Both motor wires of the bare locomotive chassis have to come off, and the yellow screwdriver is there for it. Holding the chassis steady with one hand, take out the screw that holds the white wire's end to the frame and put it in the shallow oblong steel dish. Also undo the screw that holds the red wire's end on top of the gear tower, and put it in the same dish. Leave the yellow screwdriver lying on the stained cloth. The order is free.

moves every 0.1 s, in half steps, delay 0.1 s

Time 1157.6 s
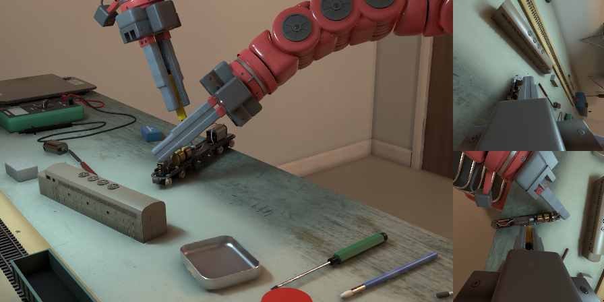C519 R482554448529594484435508424010e495453467 L475565425422557473439422512000e578519444

R504500501496484502500
hold
hold
hold
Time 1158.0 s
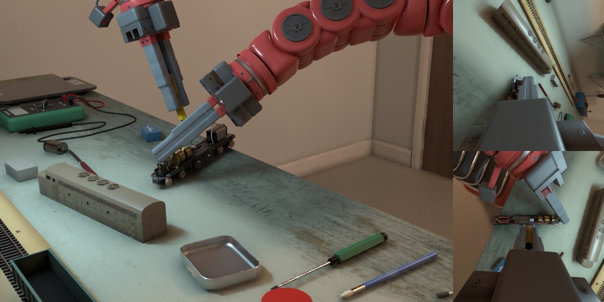C519 R482554448530594484444504417010e495452468 L475565425422557473439422512000e578519444

R506500499496484502500
R506500499493472505500
R506500499493474505500
R506500499496484502500
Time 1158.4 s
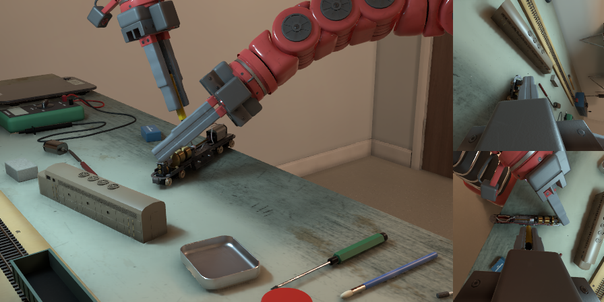C519 R482554448529594484450501414010e494452468 L475565425422557473439422512000e578519444

R503500500
hold
hold
hold
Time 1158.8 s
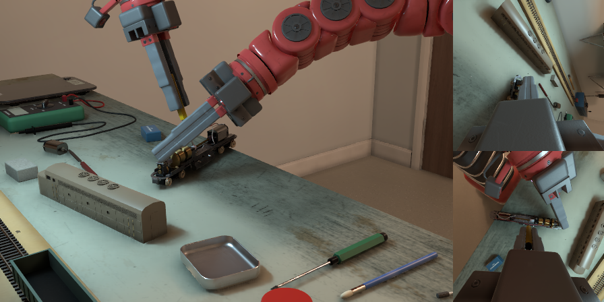C519 R482554448530594484456499410010e494452468 L475565425422557473439422512000e578519444

R503500500496484502500
R503500500492472504500
R503500500493474505500
R503500500495484503500
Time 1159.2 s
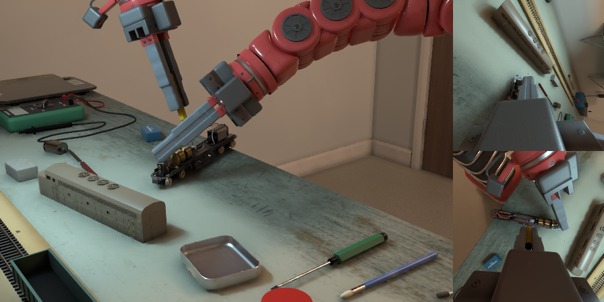C519 R482554448530594485462497408010e494452468 L475565425422557473439422512000e578519444

hold
hold
hold
R503500500
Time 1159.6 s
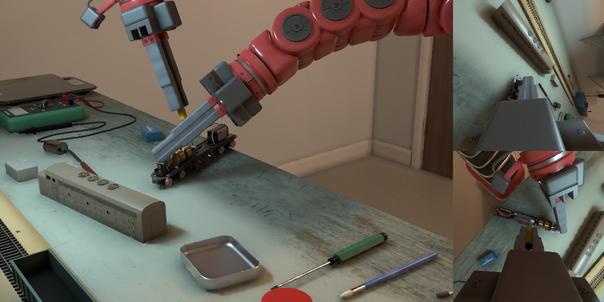C519 R482554448530594485468495405010e494452468 L475565425422557473439422512000e578519444

R503500500499492502500
R503500500495478503500
R504498498493474505500
R501498498495480503500
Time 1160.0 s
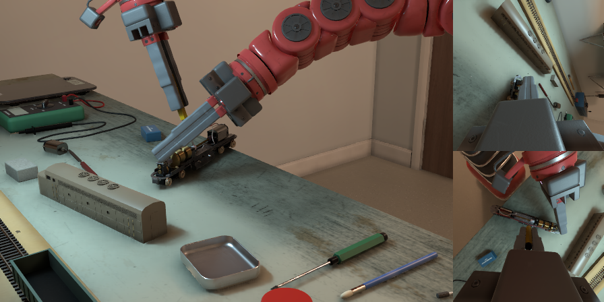C519 R482554448530594485472494404010e494452468 L475565425422557473439422512000e578519444

hold
R501500498
hold
hold
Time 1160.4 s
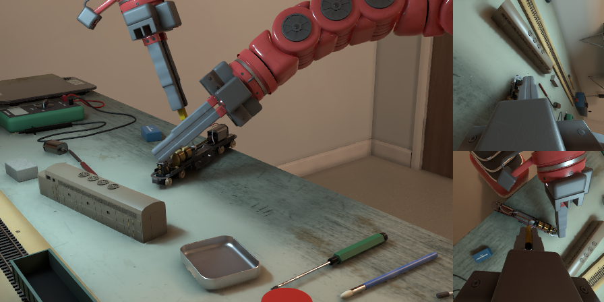C519 R482554448530594486481491402010e494452467 L475565425422557473439422512000e578519444

R503500500495484503500
R503500500491472505500
R503500500491474505500
hold
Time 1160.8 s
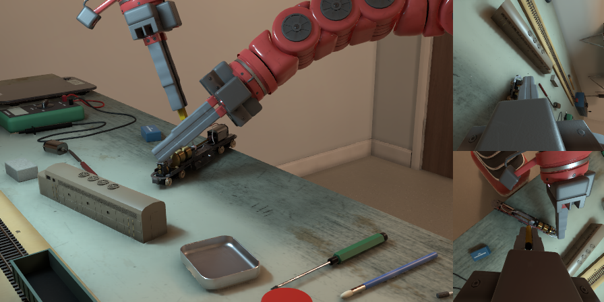C519 R482554448530594486490488401010e494452468 L475565425422557473439422512000e578519444

hold
R501500498500498500500
hold
hold
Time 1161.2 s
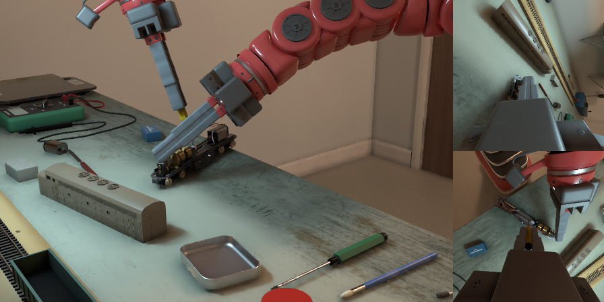C519 R482554448530594485494486401010e493452468 L475565425422557473439422512000e578519444

hold
R504498498
hold
hold
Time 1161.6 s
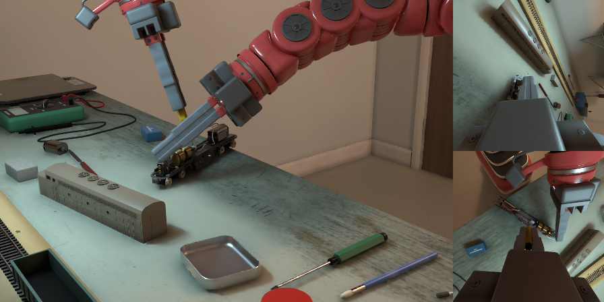C519 R482555448530594486494487401010e493452468 L475565425422557473439422512000e578519444

hold
hold
R500496500
R499492502
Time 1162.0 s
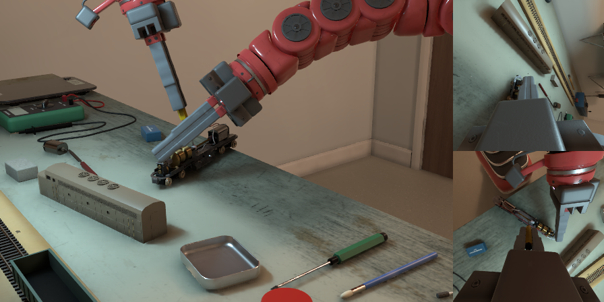C519 R482555448530594486494487401010e494452467 L475565425422557473439422512000e578519444

R496490502
hold
hold
hold
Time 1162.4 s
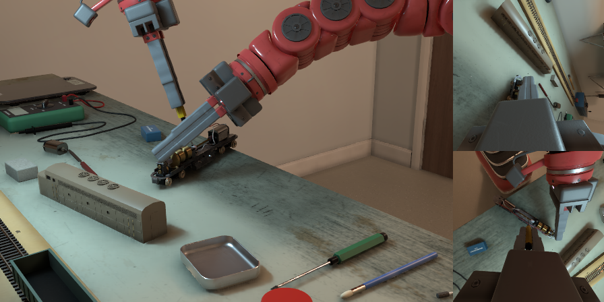C519 R482554448530594485494487401010e493451468 L475565425422557473439422512000e578519444

hold
R503496500511534496500
R502496501521570489500
R503496500531598486500
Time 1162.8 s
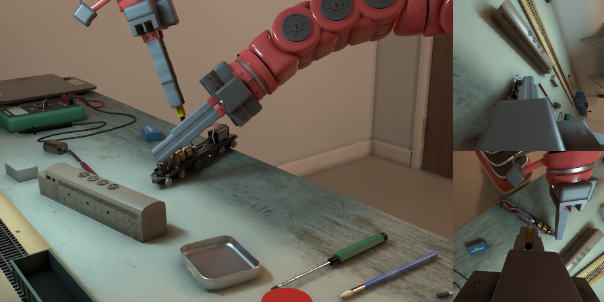C519 R482554448530594485491488401010e493451468 L475565425422557473439422512000e578519444

R502498501534608483500e516516490
R502498497536610483500
R503498500536610483500
R503498500536610483500
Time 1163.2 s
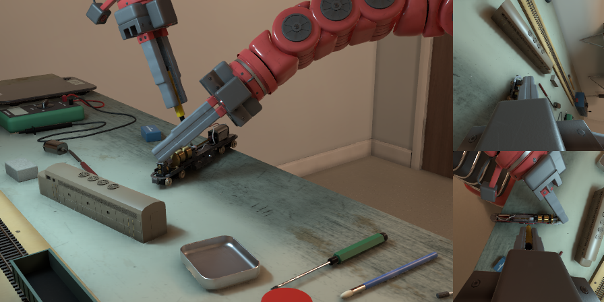C519 R482553448530594485438507421010e495452467 L475565425422557473439422512000e579519444

R500498500535606484500
R500498500524576489500
R504498501513544493500
R504498501
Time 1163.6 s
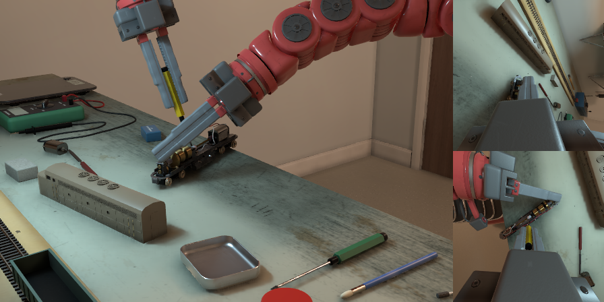C519 R481553448530594485408525470010e497454465 L475565425422557473439422512000e578519444

hold
hold
hold
R503498500
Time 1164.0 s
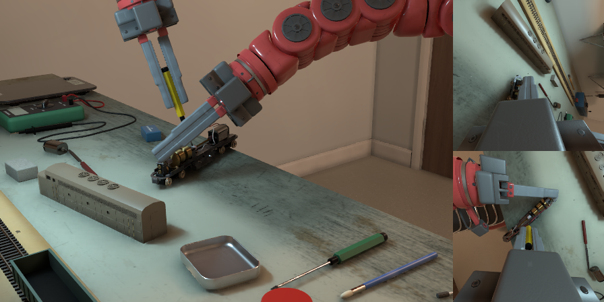C519 R482553448530594485406526478010e497454466 L475565425422557473439422512000e579519444

hold
R506498499499500502500
hold
hold
R504496498
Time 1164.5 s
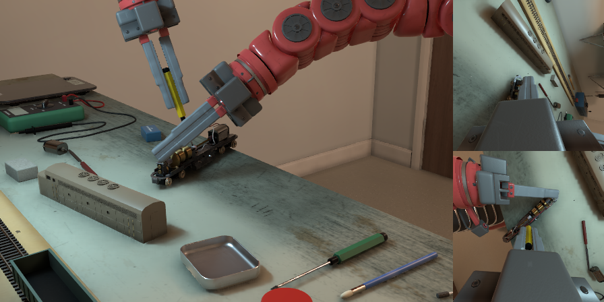C519 R482554448529594485406526478010e497454466 L475565425422557473439422512000e579519444

hold
hold
hold
R504498501498494503500
R506498502495488503500
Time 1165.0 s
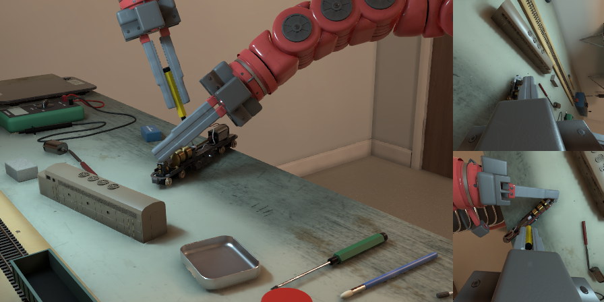C519 R482553448529594485406526478010e497454466 L475565425422557473439422512000e579519444

R506498499495482503500
R501498498495480503500
R502500497495480503500
R503500500493482502500
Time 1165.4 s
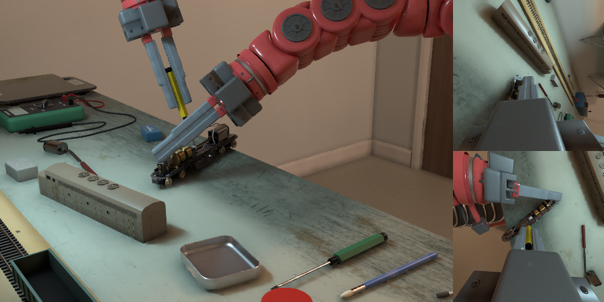C519 R483554448529594485408524470010e497453466 L475565425422557473439422512000e579519444

R504500498495484503500
R503498500496488502500
R504498498
R504498501497496500500
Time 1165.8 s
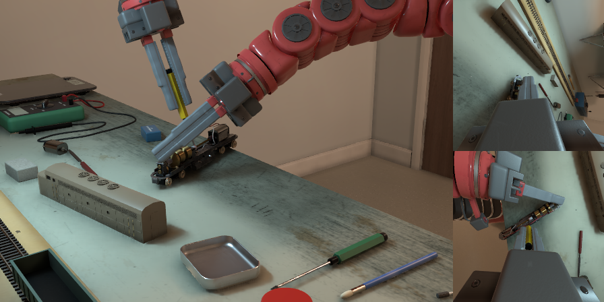C519 R483554448529594485411521460010e497453466 L475565425422557473439422512000e579519444

hold
hold
hold
hold
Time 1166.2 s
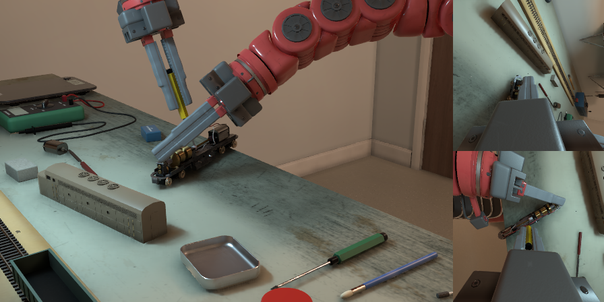C519 R483554448529594484411520458010e497453467 L475565425422557473439422512000e579519444

hold
hold
hold
R503498500
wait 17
R501498498
hold
hold
hold
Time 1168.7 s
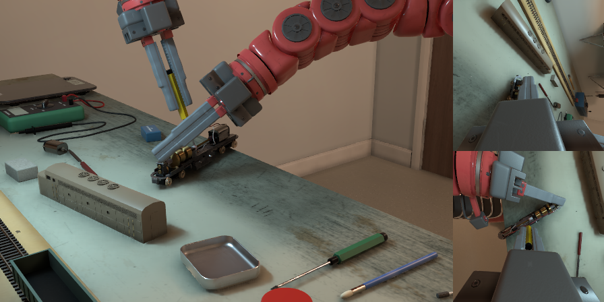C519 R483554448529594484411520458010e497453466 L475565425422557473439422512000e579519444

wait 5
R504496501
hold
hold
hold
hold
